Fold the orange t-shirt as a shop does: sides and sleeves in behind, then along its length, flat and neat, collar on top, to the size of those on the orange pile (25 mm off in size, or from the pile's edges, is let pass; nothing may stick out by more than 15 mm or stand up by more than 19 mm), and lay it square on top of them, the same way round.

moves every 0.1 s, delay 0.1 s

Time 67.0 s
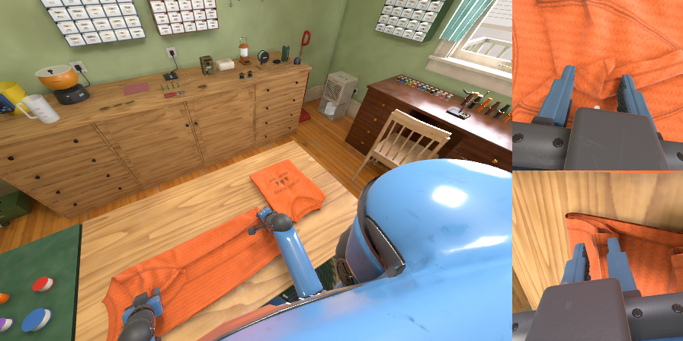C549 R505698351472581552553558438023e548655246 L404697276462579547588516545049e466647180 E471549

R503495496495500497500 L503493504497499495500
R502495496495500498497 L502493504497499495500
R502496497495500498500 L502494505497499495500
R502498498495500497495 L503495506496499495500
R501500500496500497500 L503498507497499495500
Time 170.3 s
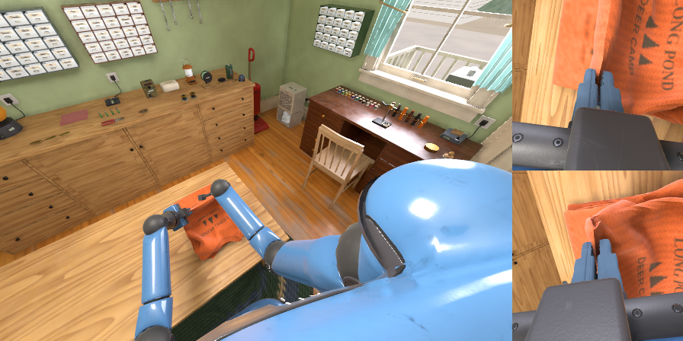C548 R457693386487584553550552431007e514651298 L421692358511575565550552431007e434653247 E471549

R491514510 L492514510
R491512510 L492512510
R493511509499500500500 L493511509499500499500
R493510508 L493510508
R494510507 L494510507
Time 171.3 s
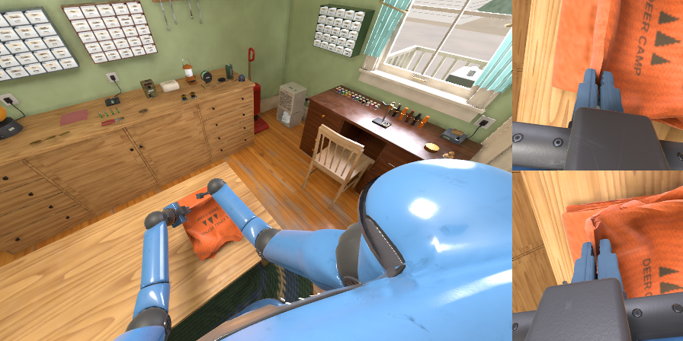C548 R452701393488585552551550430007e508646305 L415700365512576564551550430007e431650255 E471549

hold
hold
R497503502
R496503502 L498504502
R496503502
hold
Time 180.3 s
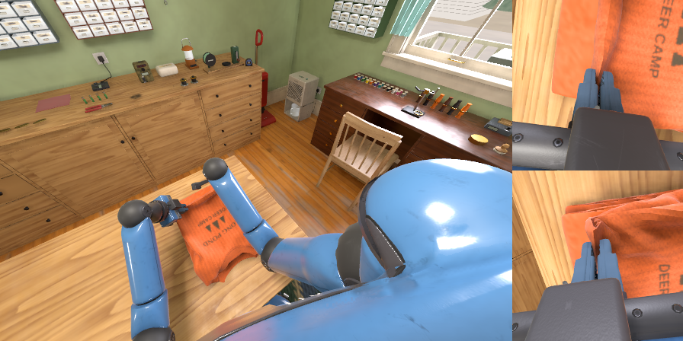C548 R465662371496591540555536424007e514650296 L429661343519582553555536425007e437653245 E471549

R488513517495500496500 L488513517495500496500
R488513517495500496500 L487513517495500496500
R489513517495500496500 L488513517495500496500
R489513516495500497500 L489513516495500497500
R490512514495500497500 L490512514495500497500
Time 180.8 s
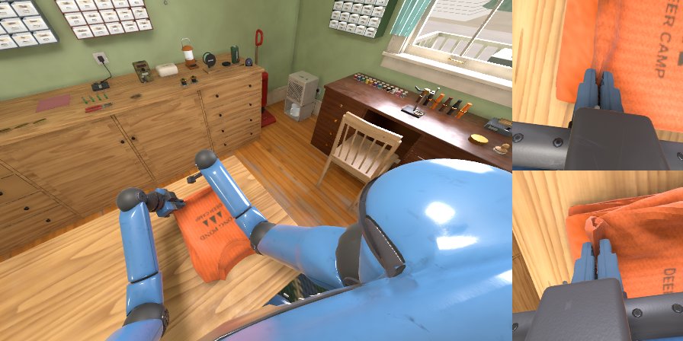C548 R458669380504595531557523421007e506643306 L422668352526586545557524421007e432648255 E471549

R491511513496500497500 L491511513495499497500
R492510512496500497500 L492510512496499497500
R493509510496500498500 L493509510497500497500
R494507509497500498500 L494507508497500498500
R495506507 L495506507497500499500
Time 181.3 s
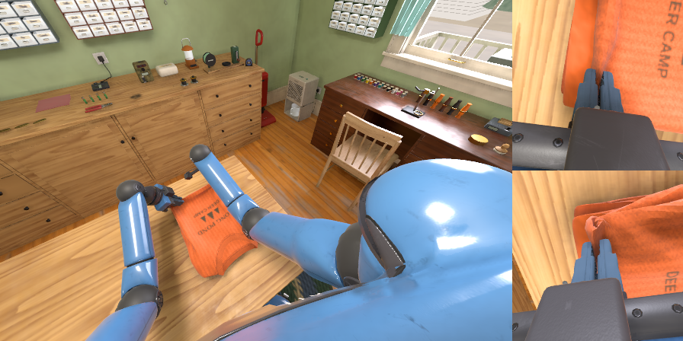C548 R454673386509597523558514420007e500635314 L418673358531587538559514420007e427643264 E471549

R496504504499500499500 L497504505
hold
hold
hold
hold
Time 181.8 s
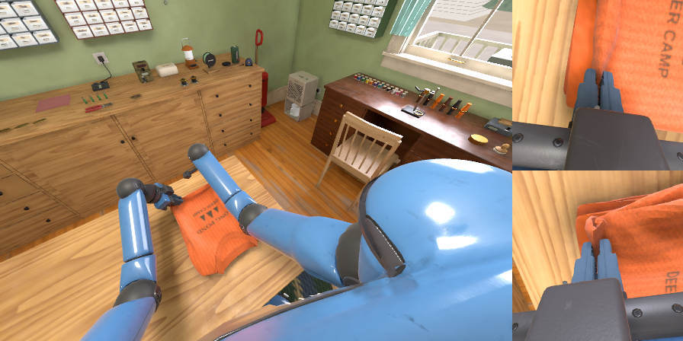C548 R453674387510597522558512420007e498632316 L417673359531588536559512420007e426641266 E471549

hold
R500503502
L500502502
R500502502
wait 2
R499502503 L499502502499500499500
R498502504498500499500 L498502503498500498500
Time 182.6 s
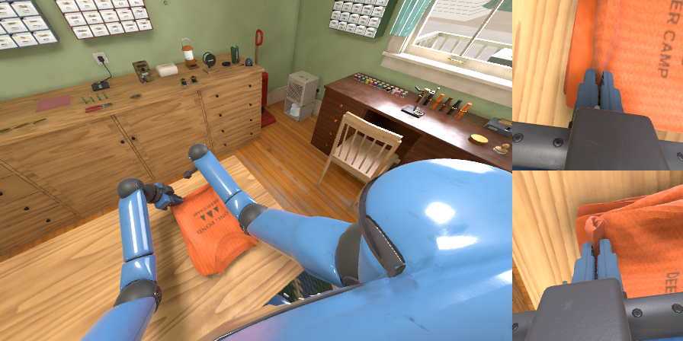C548 R453674387510597522558512420007e498632316 L417673359531588536559512420007e426641266 E471549

R497503504497500498500 L497503505498500498500
R496504505497500498500 L496504505497500498500
R496505505497500497500 L496504505496500497500
R495504506496500497500 L496504506496500497500
R495506506495500497500 L496506506496501497500
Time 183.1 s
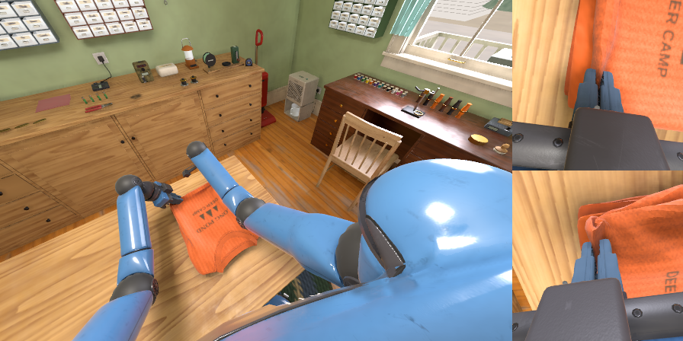C548 R452675388514598517559506419007e495628319 L416674361535588532559506419007e424638270 E471549

R496507506495500497500 L496507506496501497500
R496507505496500497500 L496507505495500497500
R496508505496500497500 L497508505495500497500
R496509505496500497500 L497509505496500497500
R497509505496500497500 L497509504496500497500
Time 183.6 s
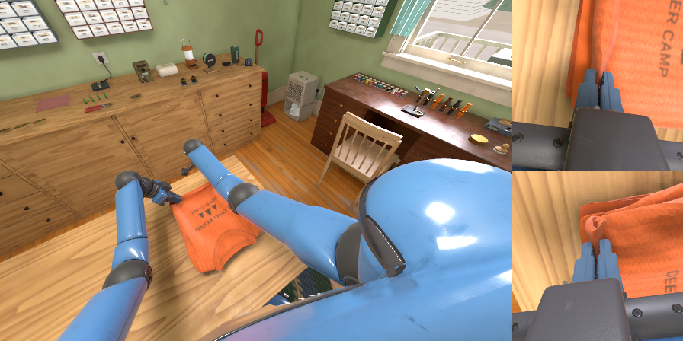C548 R450678390520598509559495419007e490617326 L414677363541588524558495419007e420632276 E471549

R497510504496500497500 L497509503496500497500
R497510504496500498500 L498509503497500498500
R497509504 L499509503498500499500
R498508504499501499500e495484505 L499507503498500499500
R498507504e495488504 L499506502
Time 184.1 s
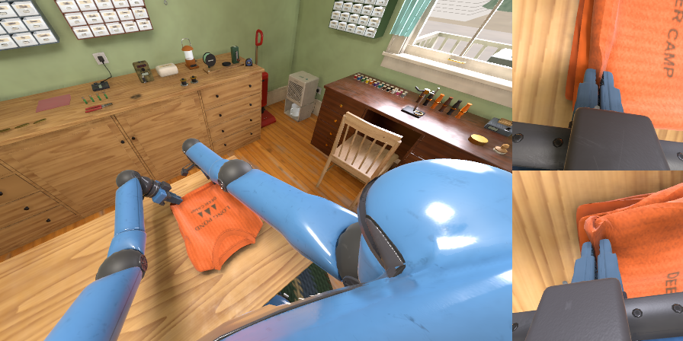C548 R450681391524597503558488420007e485600333 L413680364545587519558488419007e418626281 E471549

hold
hold
hold
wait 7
R495507507501500501503e506523493 L499505502501500501503
R496507506502500502511e512544485 L499505503502500502511
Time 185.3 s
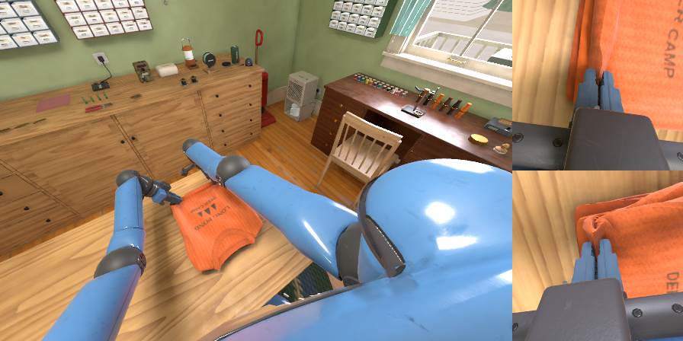C548 R450680391524597503558488419007e484597334 L413680364545587518558487420007e417625281 E471549

R497506505503500502500 L499504503503500503500
R498506505503500502517 L499504503503500503517
R497504504503500503500 L499504503503500503500
R497502504504500503505 L499503503504500503522
R498502504504500502500 L499503503504500503500
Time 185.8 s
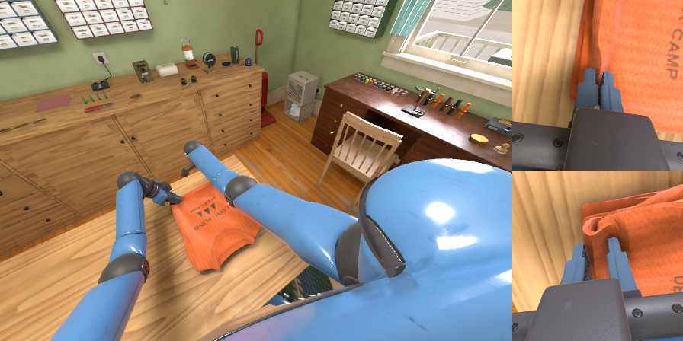C548 R449681391519598509558496419029e489613328 L413680364541588524558495419007e419629278 E471549

R498501504503500502503 L498502503504500503525
R498501503503500503500 L498502503504500503500
R498501503504500503500 L499501503504500503514
R499499503503500502500 L500498502503500502500
R499496502503500502503 L500496501503500502500
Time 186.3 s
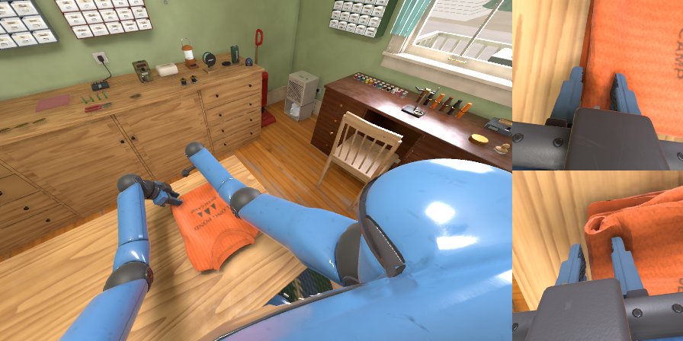C549 R449680392514598516558505419032e492621323 L413680364536588530558504419034e421633274 E471549

R499494501503500502500 L500493502503500502500
R499492501502500501500 L500491501502500502500
R500489501502500502500 L500489501502500502500
R500487501503500502500 L500487501503500502503
R500485501503500502500 L501485501503500502500
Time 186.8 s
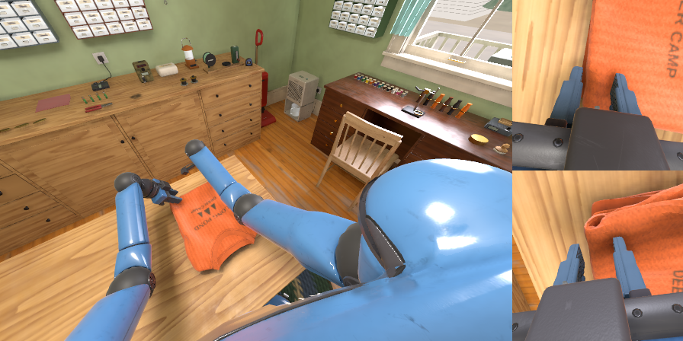C548 R450674392510597521558511419035e494626321 L413674364533588535558510419034e422636272 E471549

R500486500502500501500 L501486500502500502500
R500493500501500501500 L500492500
hold
hold
hold
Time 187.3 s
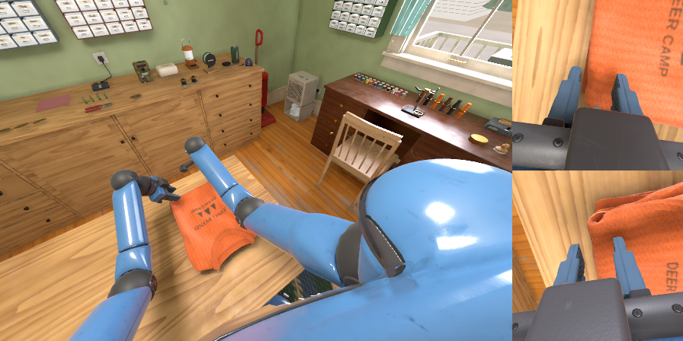C548 R450668391508597524557515419035e495628319 L413668364531588537558514420037e423637271 E471549

L500502502
hold
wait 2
R502504500497500500505 L499505499497500502504
R506507498495499502513 L498508495493500504511
R509509497493499503500 L498510491490500506500
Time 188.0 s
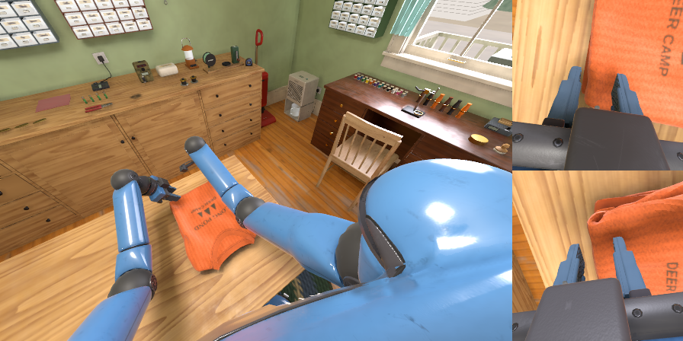C548 R450669391508597522557514419035e496628320 L413669364530589536558513419037e423637272 E471549

R511511496491499503521 L498511489488499508519
R512511495490499503500 L498511489487499508500
R512511495490500503511 L498511489487499508504
R509509496492500503500 L498510490489499507500
R506508497494500503500 L499509493492499505500
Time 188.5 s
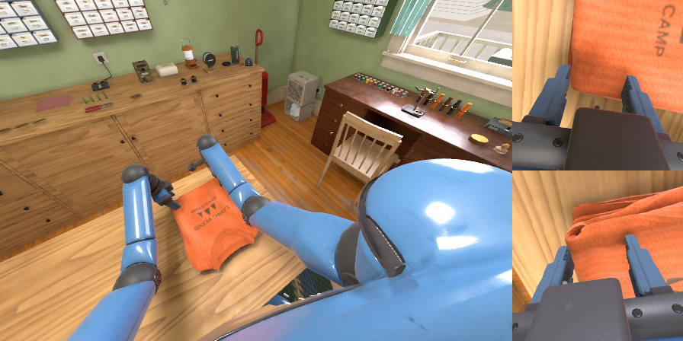C548 R456673388502600506558504419060e501629322 L412674357516597515558503418060e426634275 E471549

R503508499 L499508497495500503500
R501509501499500500500 L499508500
R499511502 L499510501
R499512502 L499513502
R499513502 L499513502
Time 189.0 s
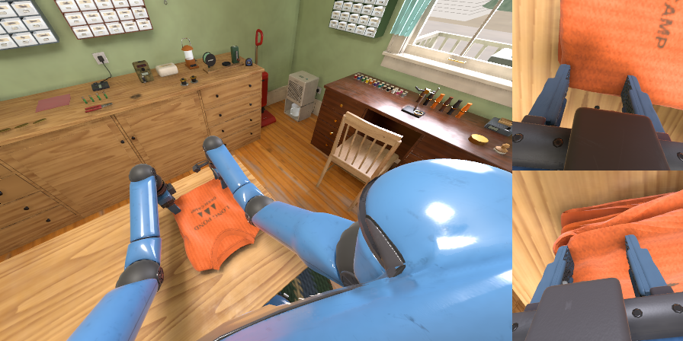C548 R458677387499600501558501419060e502630322 L412678355511599508558500419060e427634276 E471549

R500514502 L500513502
R500512501 L500512501
R499509501 L500509501
R499507501 L500507501
hold
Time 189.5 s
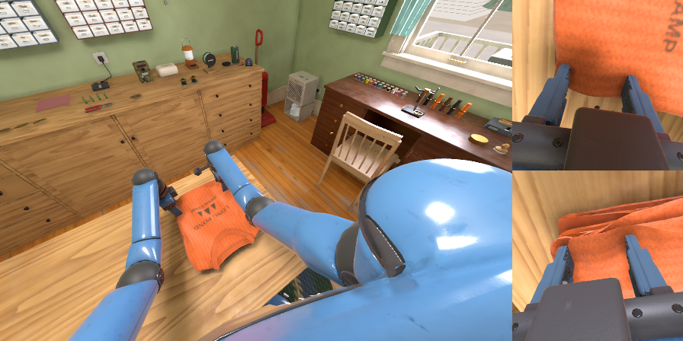C548 R458682387499600501558501419060e503631322 L411682355511599508558500419060e427634276 E471549

hold
L500505501
R500501502e502499497 L500501501e502500496
R500493502e502492497 L500493501e502492496
R499485501e502485497 L500485502e502485496
R499478501e501482497 L500478502e501482497
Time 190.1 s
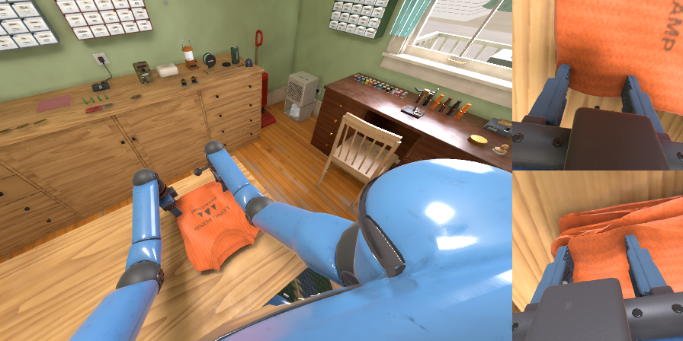C548 R458683387500600501558501419060e503631322 L412683354511599508558500419060e427635275 E471549

R500476501e501482498 L500476501e501482497
R500479501e502482498 L500479501e501483497
R499482502e502483498 L499482502e501483497
R499484502e502483498 L499484502e501484497
R499483502e502483497 L499483502e501484496
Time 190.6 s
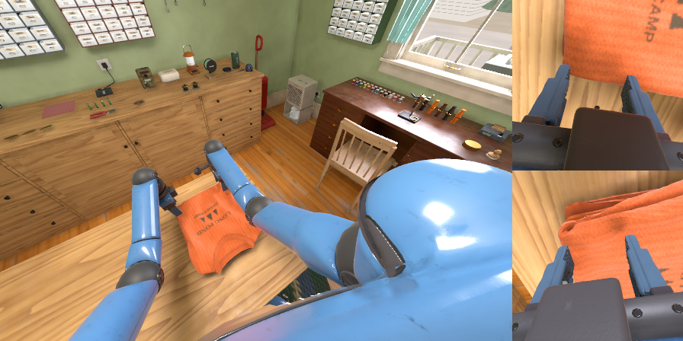C548 R458681387499600501558501419060e503630322 L411681355511599508558500419060e427634276 E471549

R499485502e502483497 L500485502e502483496
R499492501e502487497 L500491502e502487496
R500499501
hold
hold
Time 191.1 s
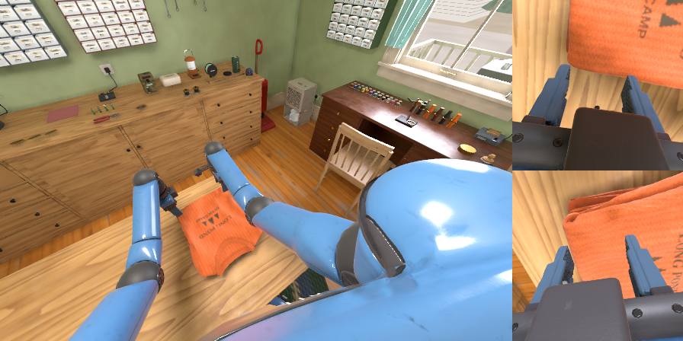C548 R458683387500600501558501419060e503631322 L411683355511599508558500419060e427635276 E471549

hold
hold
R505502499 L501501495
R511502495499500500496 L502502488500500500496
R516503492 L503503483
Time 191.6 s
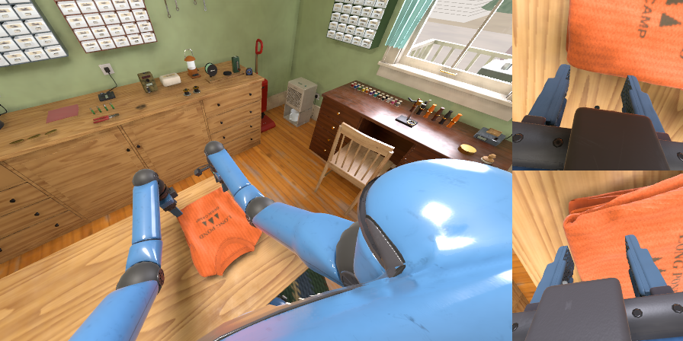C549 R459683386499600501558501419060e504631321 L412683353511599508558500419060e427635274 E471549

R519503491500500500492 L504503480500500500493
R522504488 L505504477
R525505486500500500497 L506505474499500500492
R527507485 L507506471499500501500
R528508483499499499497 L508508469499500501497
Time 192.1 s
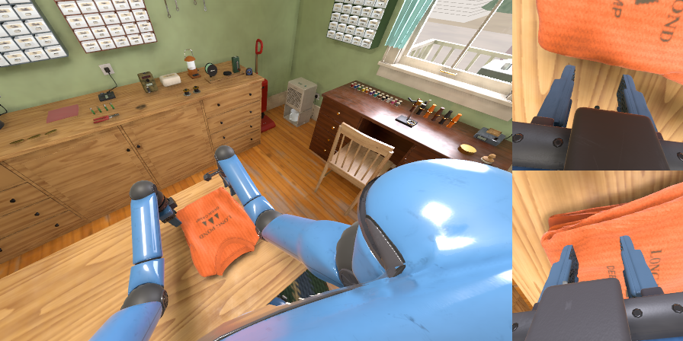C548 R470684379499600501558501419049e512641313 L414684341511599508558500419050e430644263 E471549

R529509481 L509509469
R529510480 L510509469
R528510480 L511510468
R527511480499500500496 L511511469499500500496
R525513479 L511513471
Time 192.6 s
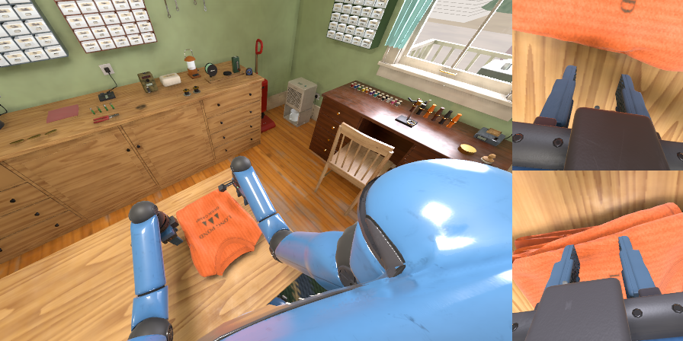C548 R487688368500600500559501419046e522650301 L419688323510599508558500419047e436653246 E471549

R523515480 L510515473499500501500
R521516481 L510516475
R519516483 L510516477
R517515485 L509515480
R514514487500500499497 L507514483500500500497
